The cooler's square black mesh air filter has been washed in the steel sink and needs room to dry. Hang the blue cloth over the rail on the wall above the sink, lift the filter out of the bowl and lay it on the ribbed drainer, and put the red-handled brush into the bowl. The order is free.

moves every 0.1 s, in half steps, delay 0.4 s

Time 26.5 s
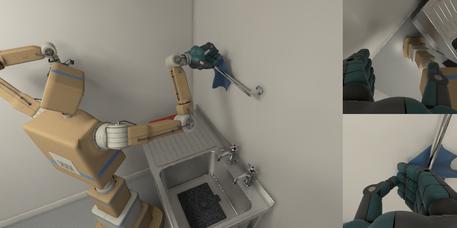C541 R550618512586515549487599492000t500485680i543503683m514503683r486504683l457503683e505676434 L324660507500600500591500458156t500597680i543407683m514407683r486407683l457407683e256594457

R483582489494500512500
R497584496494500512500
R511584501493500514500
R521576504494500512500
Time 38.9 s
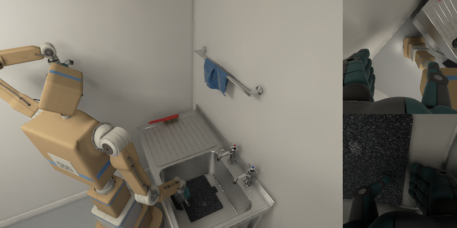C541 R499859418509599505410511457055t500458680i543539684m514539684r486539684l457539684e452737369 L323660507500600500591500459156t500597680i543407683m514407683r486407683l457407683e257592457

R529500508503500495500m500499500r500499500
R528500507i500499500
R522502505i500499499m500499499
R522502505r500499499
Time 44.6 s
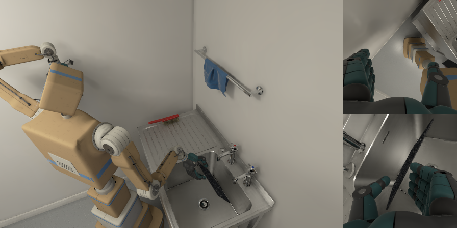C541 R535802443567573489443542429054t500458680i543538684m514538684r486538684l457538684e453738377 L323660507500600500591500458156t500597680i543407683m514407683r486407683l457407683e257593457

R504492493515520501500
R505492494514518498500
R505492494514518498500
R505492494515518501500
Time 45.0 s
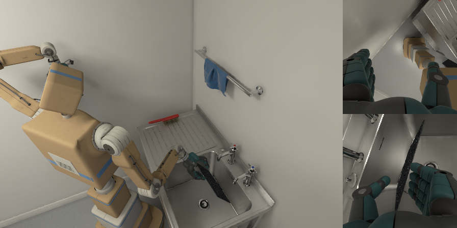C541 R536800441566573486434548442054t500458680i543539684m514539684r486539684l457539684e455737377 L323660507500600500591500459156t500597680i543407683m514407683r486407683l457407683e257593457

R505496494516512504500
R507502495517504506500
R509506496518496509500
R508508497520490510500
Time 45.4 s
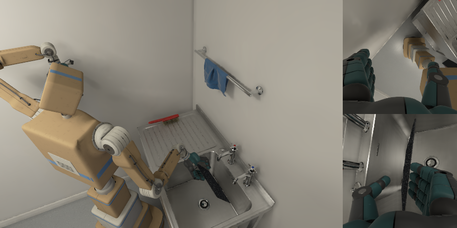C541 R537799440564575484427554459054t500458680i543539684m514539684r486539684l457539684e458736377 L323660507500600500591500458156t500597680i543407683m514407683r486407683l457407683e257593457

R506510496519488512500
R505510498517488515500
R504512497516488517500
R505512496514488516500
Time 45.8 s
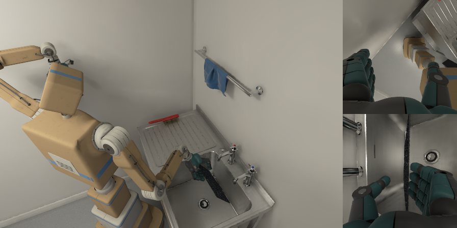C541 R539800440560579492423555469055t500458680i543539684m514539684r486539684l457539684e462734372 L323660507500600500591500459156t500597680i543407683m514407683r486407683l457407683e257593457

R503508495513490514500
R502504496511492510500
R499502497506496505500
hold
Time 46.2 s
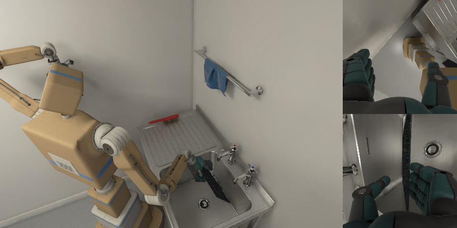C541 R540803440551586507419551470055t500458680i543539684m514539684r486539684l457539684e467730363 L323660507500600500591500458156t500597680i543407683m514407683r486407683l457407683e257593457

hold
hold
hold
hold
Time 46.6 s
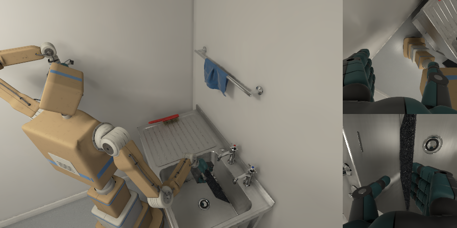C541 R540805439544588516417547469055t500458680i543539684m514539684r486539684l457539684e471726359 L324660507500600500591500459156t500597680i543407683m514407683r486407683l457407683e257593457

R496496500
hold
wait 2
Rt500505500i500495500m500495500r500495500l500495500
hold
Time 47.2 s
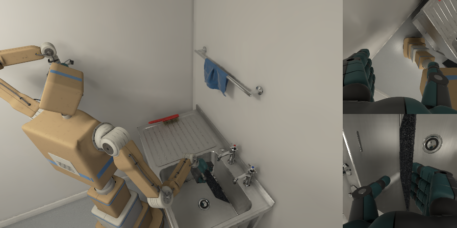C541 R540805440544588517417547469055t500458680i543539684m514539684r486539684l457539684e471726359 L324660507500600500591500459156t500597680i543407683m514407683r486407683l457407683e257593457

Rt500505500i500495500m500495500r500495500l500495500
Rt500505500i500495500m500495500r500495500l500495500
Rt500505500i500495500m500495500r500495500l500495500
Rt500505500i500495500m500495500r500495500l500495500
Rt500505500i500495500m500495500r500495500l500495500
Rt500505500i500495500m500495500r500495500l500495500
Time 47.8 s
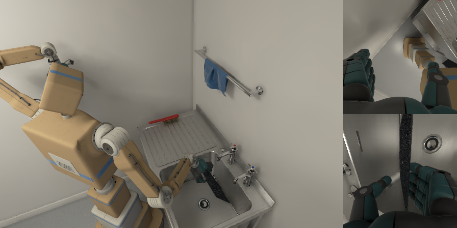C541 R540805440544588517417547469046t500462680i543534683m514534683r486534683l457534683e471726359 L324660507500600500591500459156t500597680i543407683m514407683r486407683l457407683e257593457

Rt500505500i500495500m500495500r500495500l500495500
Rt500505500i500495500m500495500r500495500l500495500
Rt500505500i500495500m500495500r500495500l500495500
Rt500505500i500495500m500495500r500495500l500495500
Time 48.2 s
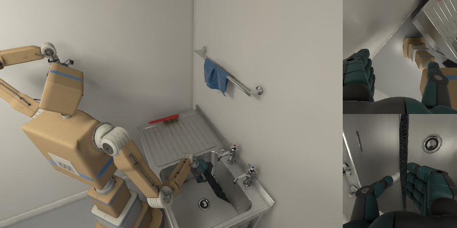C541 R540805440544588517417547469036t500467680i543528683m514528683r486528683l457528683e471726359 L324660507500600500591500459156t500597680i543407683m514407683r486407683l457407683e257593457

Rt500505500i500495500m500495500r500495500l500495500
Rt500505500i500495500m500495500r500495500l500495500
Rt500505500i500495500m500495500r500495500l500495500
Rt500505500i500495500m500495500r500495500l500495500
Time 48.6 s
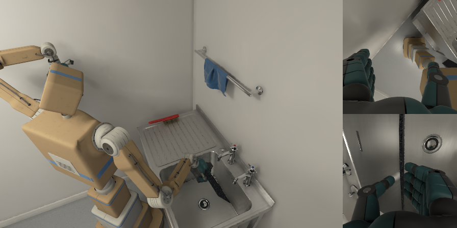C541 R540805440544588517417547469025t500472680i543523683m514523683r486523683l457523683e471726359 L324660507500600500591500459156t500597680i543407683m514407683r486407683l457407683e257593457

Rt500505500i500495500m500495500r500495500l500495500
Rt500505500i500495500m500495500r500495500l500495500
Rt500505500i500495500m500495500r500495500l500495500
Rt500505500i500495500m500495500r500495500l500495500
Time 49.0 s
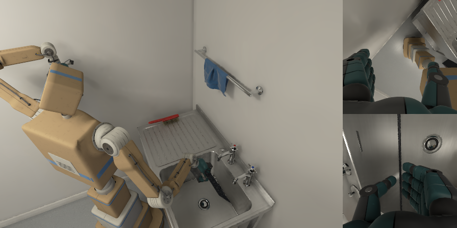C541 R540805440544588517417547469014t500477680i543517684m514517684r486517684l457517684e471726359 L324660507500600500591500459156t500597680i543407683m514407683r486407683l457407683e257593457

Rt500501500i500498500m500498500r500498500l500499500
Rt500508496i500497498m500497498r500497498l500497498
Rt500516493i500494497m500494497r500494497l500494497
Rt500522489i500491496m500491496r500491496l500491496
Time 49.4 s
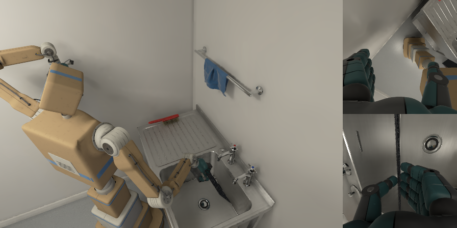C541 R540805440544588517417547469005t500481681i543512684m514512684r486512684l457512684e471726359 L324660507500600500591500459156t500597680i543407683m514407683r486407683l457407683e257593457

hold
Ri500491496m500491496
R500496500500500500500r500491496l500491496
hold
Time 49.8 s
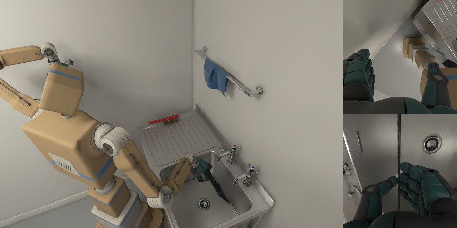C541 R540805440544588517417547469002t500483680i543511683m514511683r486511683l457511683e471726359 L324660507500600500591500459156t500597680i543407683m514407683r486407683l457407683e257593457

hold
R482486486503500495500
R466476474505500491500
R451466459505500487500
R441458452506500483500
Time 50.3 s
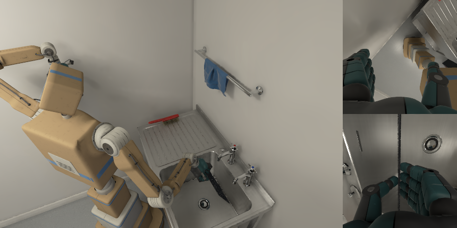C541 R540805440543589516417546468001t500483679i543510683m514510683r486510683l457510683e471726359 L324660507500600500591500459156t500597680i543407683m514407683r486407683l457407683e257593457

R436456449507500481500
R437456452507500481500
R445446463505504482500
R451432477505510482500
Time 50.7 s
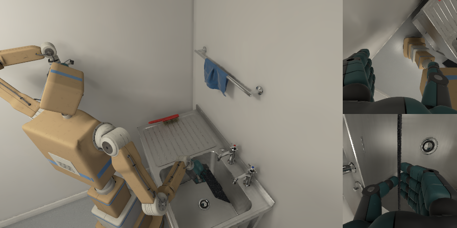C541 R532800433550585519421553470001t500484679i543510683m514510683r486510683l457510683e465725350 L324660507500600500591500459156t500597680i543407683m514407683r486407683l457407683e257593457

R463416502506518483500
R473402518506524483500
R479394528507526486500
R481396533510526489500
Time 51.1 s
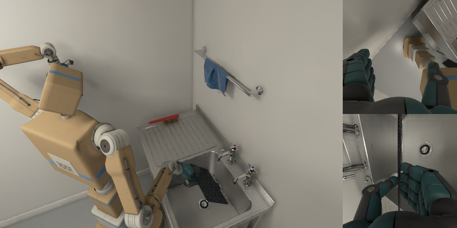C541 R519788424561576522428565474001t500484679i543510683m514510683r486510683l457510683e449723336 L323660506500600500591500459156t500597680i543407683m514407683r486407683l457407683e257593457

R482402545513522493500
R482408558513518496500
R482422574514512498500
R483436586513506502500
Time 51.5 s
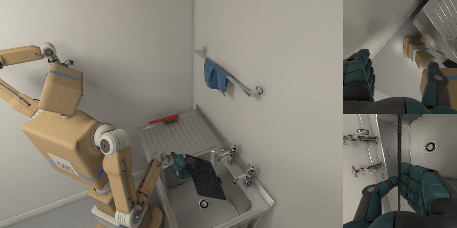C541 R513767428571569514432573490001t500484679i543510683m514510683r486510683l457510683e436728340 L323660507500600500591500459156t500597680i543407683m514407683r486407683l457407683e258592457

R486446594512498504500
R486454598511494505500
R488462599506492505500
R489468600503490504500
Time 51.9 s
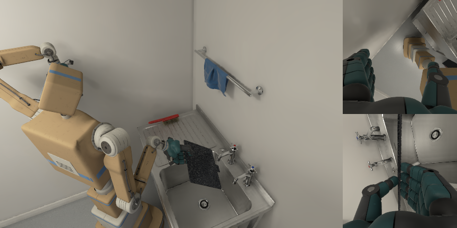C541 R509749442574566513433574506001t500484679i543510683m514510683r486510683l457510683e430738361 L323660507500600500591500458156t500597680i543407683m514407683r486407683l457407683e257593457

R495472603502488501500
R497478602499486502500
R498484605496486500500
R501490604493486501500
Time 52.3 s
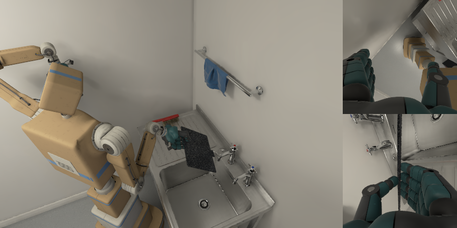C541 R506740464570569520429570507001t500484679i543510683m514510683r486510683l457510683e431742386 L323660507500600500591500459156t500597680i543407683m514407683r486407683l457407683e257593457

R502492606491486500500
R502494606489486499500
R498496605487484500500
R497498602486484502500
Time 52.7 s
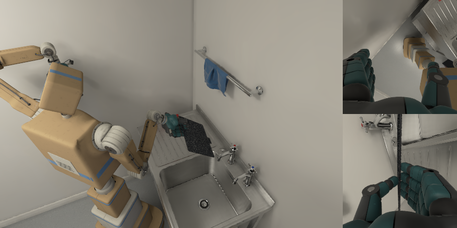C541 R504736488567570524428570498001t500484679i543510683m514510683r486510683l457510683e434739407 L323660507500600500591500459156t500597680i543407683m514407683r486407683l457407683e257593457

R497504593488486501500
R497516577492488503500
R489540539495492504500
R481560502497496505500
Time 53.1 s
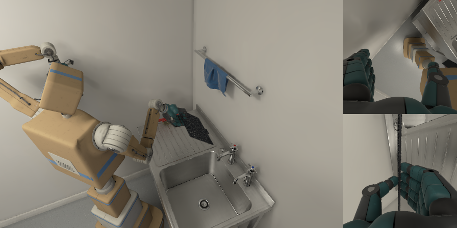C541 R504736513565573524429569483001t500484679i543510683m514510683r486510683l457510683e441732427 L323660507500600500591500459156t500597680i543407683m514407683r486407683l457407683e257593457

R467566481498498513500
R456562476496498516500
R455564477495498518500
R460566482493500519500t500518492i500490496r500490496l500490496
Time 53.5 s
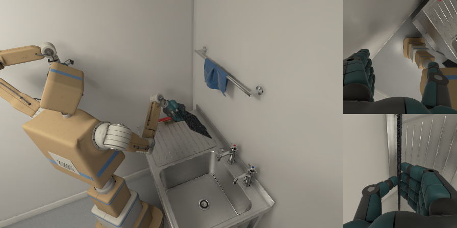C541 R502742527561576522429565473001t500484679i543510683m514510683r486510683l457510683e444725438 L323660507500600500591500459156t500597680i543407683m514407683r486407683l457407683e256594457

R465564485494500517500
R471562485495500515500t500516494m500489495r500488495l500488495
R478554486495500513500
R484542487495500513500i500486494m500487494r500486494l500486494
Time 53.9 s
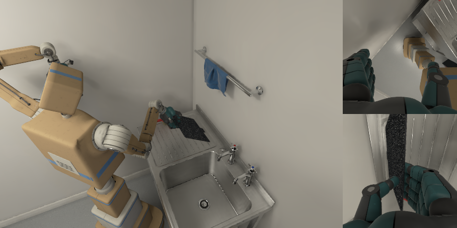C541 R493757523552583520423556470001t500485678i543512683m514512683r486512683l457512683e438729434 L323660507500600500591500458156t500597680i543407683m514407683r486407683l457407683e256594457

R491526491
R495516493
hold
hold
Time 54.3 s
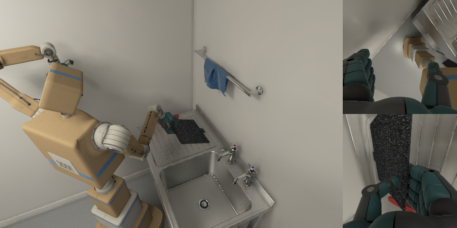C541 R487769521547587517419550469003t500485677i543514685m514514685r486514685l457514685e435731431 L323660507500600500591500458156t500597680i543407683m514407683r486407683l457407683e257593457

Rt500512497i500489495m500489495r500489495l500488495
Rt500504499i500496498m500496498r500496498l500496498
Rt500499500i500501500m500501500r500501500l500501500
Rt500499500i500501500m500501500r500501500l500501500
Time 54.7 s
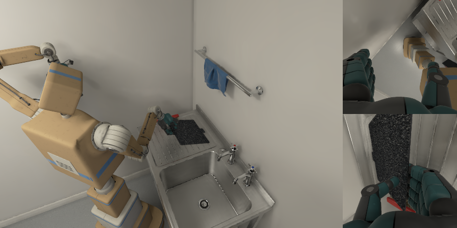C541 R486770521548586518420551469004t500485677i543514685m514514685r486514685l457514685e433731430 L323660507500600500591500459156t500597680i543407683m514407683r486407683l457407683e257592457

Rt500498501i500501500m500501500r500501500l500501500
Rt500499500i500501499m500501499r500501499l500501499
Rt500495501i500506499m500506499r500506499l500506499
Rt500485502i500508498m500508498r500508498l500508498
Rt500475502i500518498m500518498r500518498l500517498
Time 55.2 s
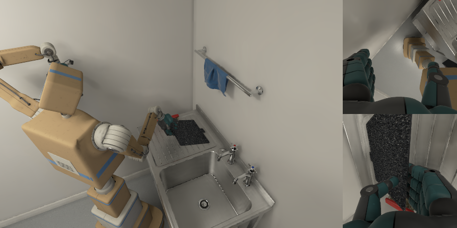C541 R486772520546587517419549469008t500483677i543516685m514516685r486516685l457516685e434731430 L323660507500600500591500459156t500597680i543407683m514407683r486407683l457407683e257593457

Rt500476502i500517499m500517499r500516499l500516499
Rt500485502m500512500
Rt500495501i500505500
R499500497
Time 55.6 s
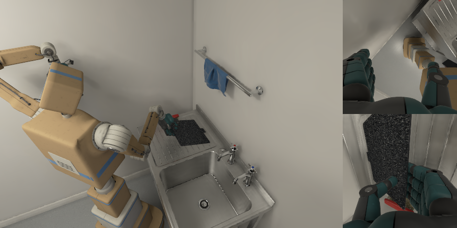C541 R486772520543589516417546468018t500478678i543522684m514522684r486522684l457522684e436731431 L323660507500600500591500459156t500597680i543407683m514407683r486407683l457407683e257593457

R499514497501500503500
R498528495500500504500t500501500
R496536494498500504500
R496538494498500504500
